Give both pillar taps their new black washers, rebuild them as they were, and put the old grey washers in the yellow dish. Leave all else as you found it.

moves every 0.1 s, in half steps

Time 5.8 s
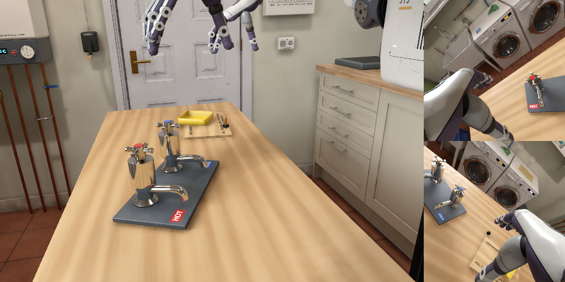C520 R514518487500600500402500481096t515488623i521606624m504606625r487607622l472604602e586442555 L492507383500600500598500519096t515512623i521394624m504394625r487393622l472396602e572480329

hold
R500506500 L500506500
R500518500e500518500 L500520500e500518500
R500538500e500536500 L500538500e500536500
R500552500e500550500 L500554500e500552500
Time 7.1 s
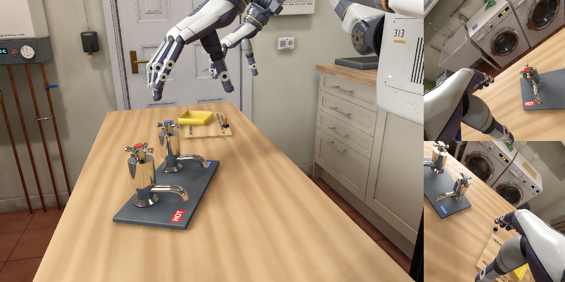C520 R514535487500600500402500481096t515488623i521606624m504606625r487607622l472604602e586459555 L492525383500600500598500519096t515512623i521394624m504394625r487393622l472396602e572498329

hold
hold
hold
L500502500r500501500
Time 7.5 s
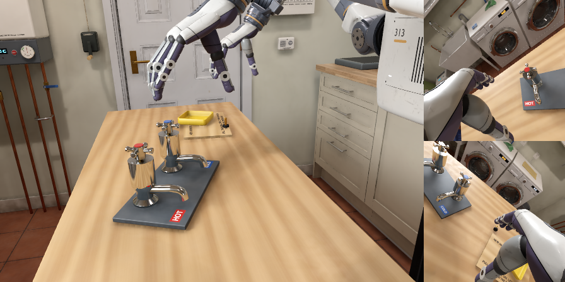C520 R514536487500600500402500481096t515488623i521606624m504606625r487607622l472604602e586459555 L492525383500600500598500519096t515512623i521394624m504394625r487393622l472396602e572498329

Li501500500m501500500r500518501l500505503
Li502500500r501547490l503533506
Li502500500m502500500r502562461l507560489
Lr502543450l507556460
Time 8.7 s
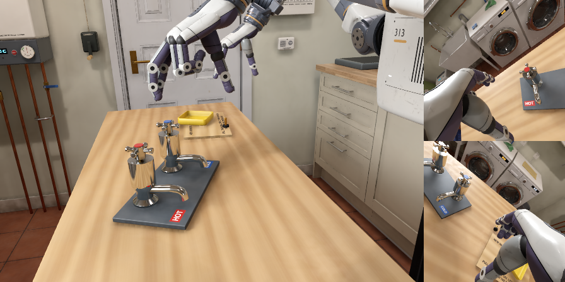C520 R514536487500600500402500481080t515488623i517605624m505562611r488569617l474581609e586459555 L492525383500600500598500519096t515512623i523394624m506394625r490460566l479462561e572498329

Ri497500500m502470456r502458450l507444460
Rr501484463l502472455 Ll500499499
Rm500499489r501498481
Rm500500497l501500492
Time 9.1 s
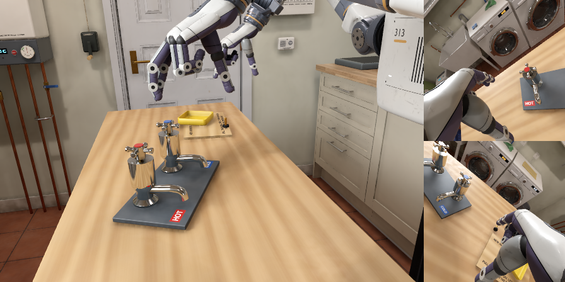C520 R514536487500600500402500481072t515488623i515605624m506544575r490540569l478539563e586459555 L492525383500600500598500519096t515512623i523394624m506394625r490460566l478461560e572498329

Rr500500495l501500496 L500500497
Rr500500498l501500498 L509506473500504500500
Rl500501498 L519514443500508500500
L533522407500512500500
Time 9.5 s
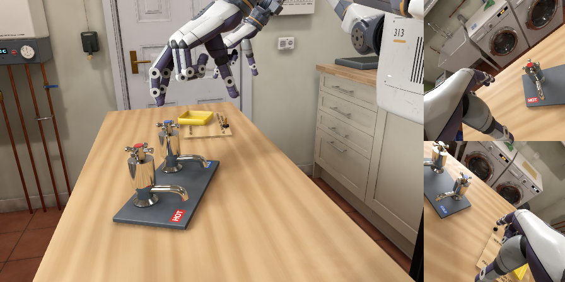C520 R514536487500600500402500481072t515488623i515605624m506544575r490540566l479539560e586459555 L494527376500600500599500516096t515512623i523394624m506394625r490460566l478461560e575499325

Rl500500499 L538526385500514500500
L543528372500516500500e593530424
L545530371500518500500e602524430
L546528372500518500500
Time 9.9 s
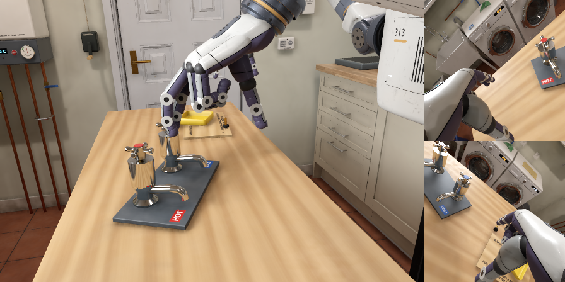C520 R514536487500600500402500481072t515488623i515605624m506544575r490540566l479539560e586459555 L502532352500600500600500505096t515512623i523394624m506394625r490460566l478461560e592505311

L546530372500516500500
L545528371500516500500
L543530372500516500500
L543530372500518500500
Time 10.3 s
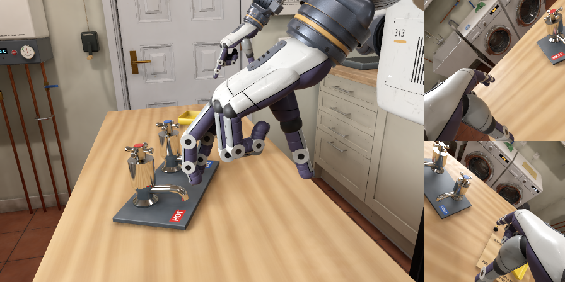C520 R514536487500600500402500481072t515488623i515605624m506544575r490540566l479539560e586460555 L511538328500600500600500494096t515512623i523394624m506394625r490460566l478461560e609510303

L541528376500518500500
L536524392500514500500
L529520415500510500500
L518512451500506500500
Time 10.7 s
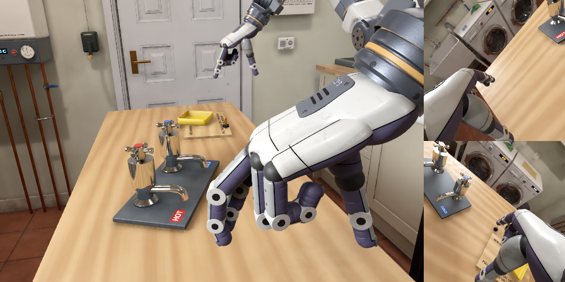C520 R514535487500600500402500481072t515488623i515605624m506544575r490540566l479539560e586459555 L517542308500600500599500485096t515512623i523394624m506394625r490460566l478461560e620513300

L507506480
hold
hold
hold
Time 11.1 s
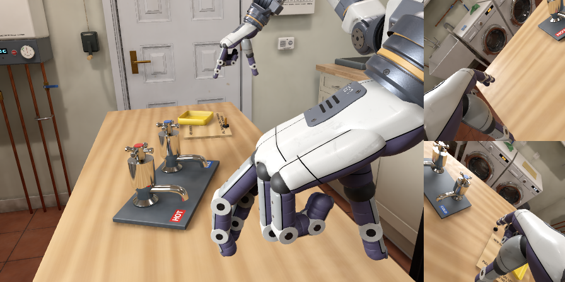C520 R514536487500600500402500481072t515488623i515605624m506544575r490540566l479539560e586459555 L518542307500600500599500485096t515512623i523394624m506394625r490460566l478461560e621513300

hold
R500500500497502500500
R498496504493506500500
R496494505487510500500
R494490509483514501500e515512516
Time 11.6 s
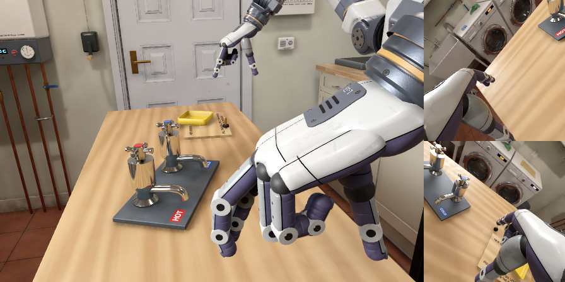C520 R514535487500600496401499484072t515488623i515605624m506544575r490540566l479539560e587461556 L518543307500600500599500485096t515512623i523394624m506394625r490460566l478461560e621513300

R493486510477518500500e519514521
R491482512472522499500e522522526
R491480512463526498500e524532532
R490478513458530497500e527540535
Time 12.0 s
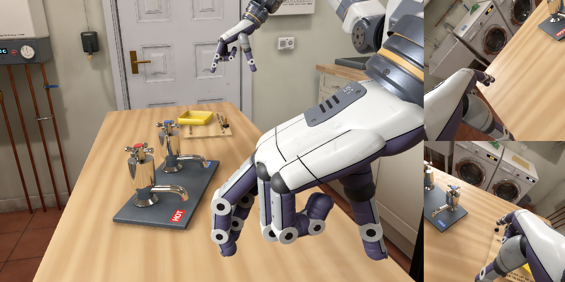C520 R513532489499597477400498498072t515488623i515605624m506544575r490540566l479539560e591465561 L518543307500600500599500485096t515512623i523394624m506394625r490460566l478461560e621513300

R487476512452532496500e529546538
R486474511446532496500e527554539 Le500494500
R484472509441534495500e526562541
R484468505436534491500e523568540
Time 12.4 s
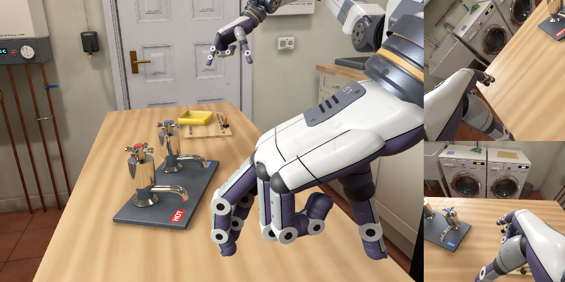C520 R510526490493584446402504520072t515488623i515605624m506544575r490540566l479539560e597475569 L518542307500600500599500485096t515512623i523394624m506394625r490460566l478461560e621512300

R482468503430534488500
R480466497424532485500
R478464491421528482500e499594528
R477460483413526478500e490600523
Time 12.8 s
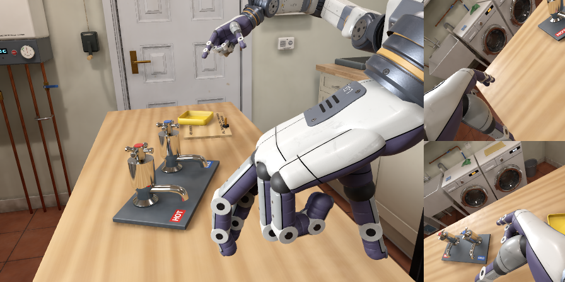C520 R506518488484550415409527533072t515488623i515605624m506544575r490540566l479539560e599491575 L518542307500600500599500485096t515512623i523394624m506394625r490460566l478461560e621512300

R476458475408522472500e479604516
R473454465399518463500e463608508
R469448459391512452500e449608496
R461444455383508438500e434602482
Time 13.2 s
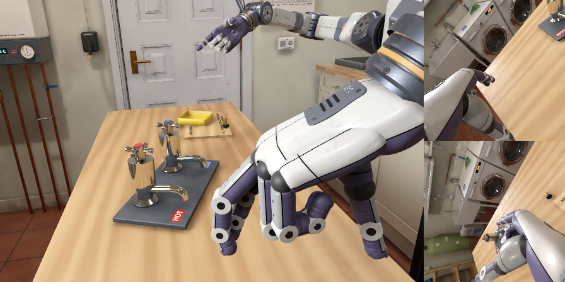C520 R500507481477492403424563513072t515488623i515605624m506544575r490540566l479539560e593511577 L518542307500600500599500485096t515512623i523394624m506394625r490460566l478461560e621512300

R452444456376502423500e429596473
R446448458375496412500e425584464
R439460466374490400500e423570455
R433470468375482392500e425562451
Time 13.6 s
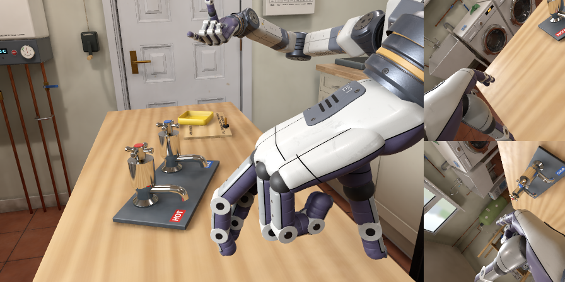C520 R490495475456439434468580448072t515488623i515605624m506544575r490540566l479539560e578528570 L518542307500600500599500485096t515512623i523394624m506394625r490460566l478461560e621512300

R429480469376476386500e426560443
R427490463378470379500
R426502456380464375500
R429510443383458376500
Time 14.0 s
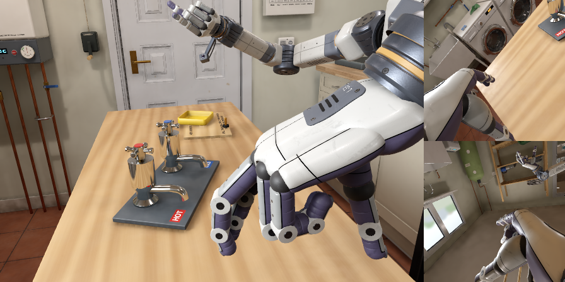C520 R474493469417452471526515404072t515488623i515605624m506544575r490540566l479539560e564538559 L518542307500600500599500485096t515512623i523394624m506394625r490460566l478461560e621512300

R437514430387452378500
R444514417390448378500
R453516405393446375500
R457516394398446376500
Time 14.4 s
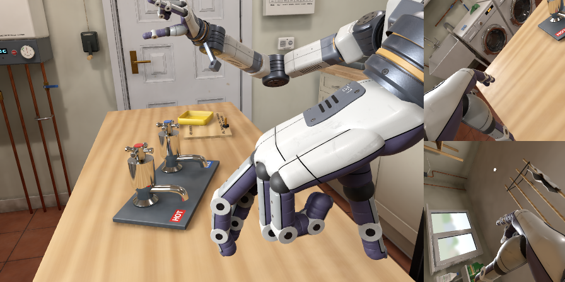C520 R462498454410503457526425440072t515488623i515605624m506544575r490540566l479539560e552545543 L518542307500600500599500485096t515512623i523394624m506394625r490460566l478461560e621512300

R460514385404450380500
R458516379413456383500
R458524371428466386500
R454536367450478395500
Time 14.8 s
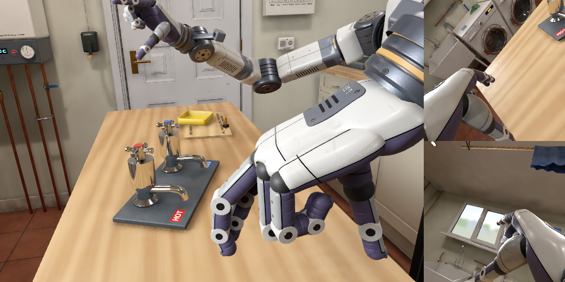C520 R455502429443528423464407493072t515488623i515605624m506544575r490540566l479539560e541545524 L518542307500600500599500485096t515512623i523394624m506394625r490460566l478461560e621512300

R454554364479490406500e451462389
R462566373509500423500e457450394
R475572394535504441500e466442405
R489570420550504457500e474438419
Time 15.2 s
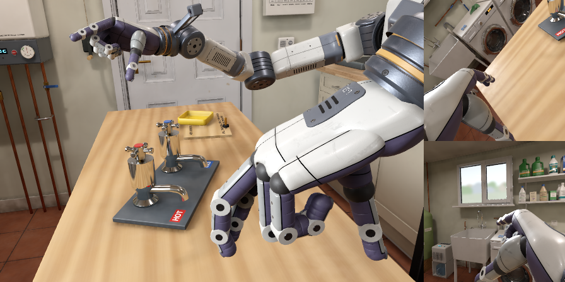C520 R448515404467551421421439494072t515488623i515605624m506544575r490540566l479539560e532536504 L518543307500600500599500485096t515512623i523394624m506394625r490460566l478461560e621512300

R500564444560502470500e480434430
R509556463561498478500e486438438
R515546476559494482500e490440444
R519540485558490484500e494444446
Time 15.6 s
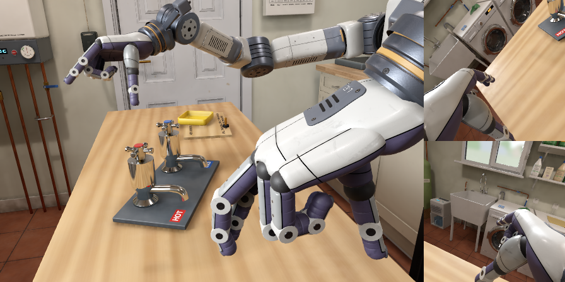C520 R450528397480582447412461473072t515488623i515605624m506544575r490540566l479539560e529525492 L518542307500600500599500485096t515512623i523394624m506394625r490460566l478461560e621512300

R524528495553488484500
R527522499550488487500
R528514504544488489500
R526510508539488488500
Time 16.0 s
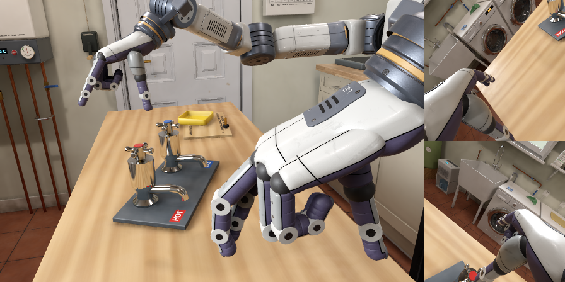C520 R455533397491597476412481456072t515488623i515605624m506544575r490540566l479539560e529516483 L518542307500600500599500485096t515512623i523394624m506394625r490460566l478461560e621512300

R524504509533490490500
R522502509527492492500
R519500505522492493500
R515498506517494492500
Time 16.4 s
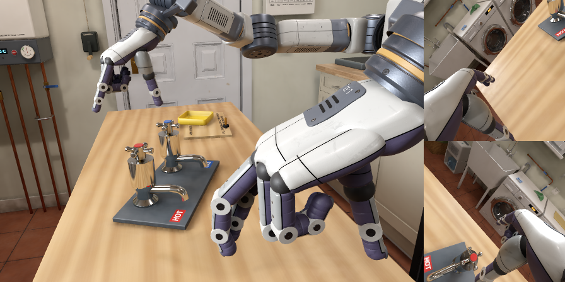C520 R460534400498600495414495449072t515488623i515605624m506544575r490540566l479539560e530511478 L518542307500600500599500485096t515512623i523394624m506394625r490460566l478461560e621512300

R511498504511496494500
R505500504506498498500e500488497
hold
hold
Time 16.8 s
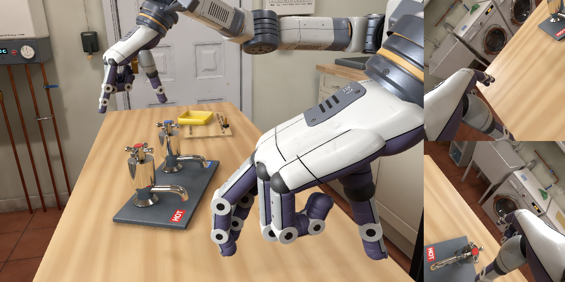C520 R462534400500600500415500447072t515488623i515605624m506544575r490540566l479539560e530508477 L518542307500600500599500485096t515512623i523394624m506394625r490460566l478461560e621512300

hold
Rt500501500i500497501 Lt500499500i500501500m500501500
R500508500t500512501i500484501 Lt500488501i500508501m500512500
R500518500t500512501i500484501
R500524500t500514501i500488500 Lt500493501i501507501m500505500
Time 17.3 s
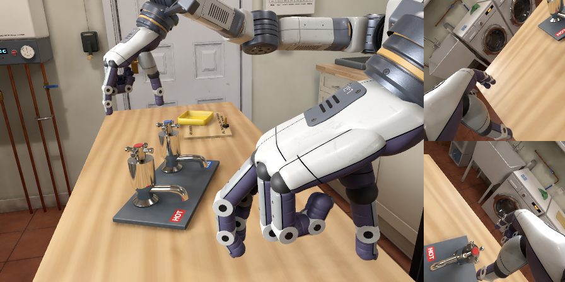C520 R462535400500600500415500447055t515497624i515591625m506544575r490540566l479539560e530509477 L518542307500600500599500485085t515503624i523401625m506403625r490460566l478461560e621512300

R500526500t500513500i500488500 Lt500497500i501505500m500504500
R500524500t500513500i500489500 Lt500494501i500504501m500504500
R500526500t500511500i500495500 Lt501473500i499512501m500515499r500500498l501500498
R500526500t500504500i500497500 Lt500490501i499505501m500505500r500500499l500500499
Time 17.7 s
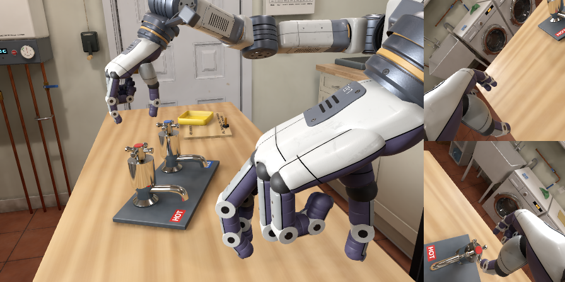C520 R462540400500600500415500447034t515512624i515579625m506544575r490540566l479539560e530512478 L518542307500600500599500485067t515492625i524409626m506411625r490460566l479461559e621512300

R500528500t500503500 Lt500507499i500498499m500496500r500500501l500501500
R500528500t500504500i500493500 Lr500500501l500500501
R500528500t501522496i502476495m500500497r500501498l500501498
R500524500t500501500i500501500m500499500r500501500l501500500 Lm500499500
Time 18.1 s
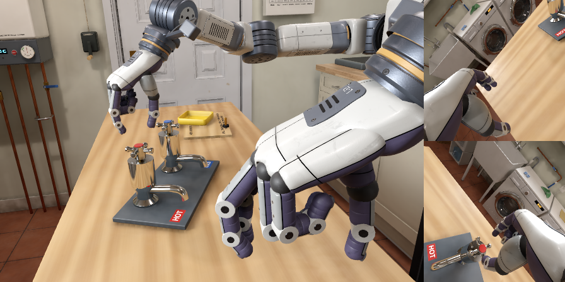C520 R462545400500600500415500447020t515521624i516569625m506544574r490540566l479539559e530515479 L518542307500600500599500485075t515498625i523407625m506407625r490460566l479461559e621512300

R500520500
R500516500m500500501r500500501l500500501
R500512500t500495500
R500510500t500498500
